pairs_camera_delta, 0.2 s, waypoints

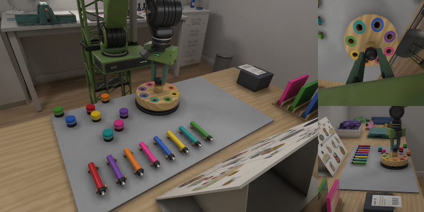R -1 -92 723, -6 82 57, -90 -30 33, 32. Base. Camera 442, 6 -82 -57

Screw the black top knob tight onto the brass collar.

position x=+0 y=+1 z=+0 rotation rx=-0.1 ry=+0.4 rz=+0.2 grip=-31 | base forward=+0 left=+0 turn_left=+0.0
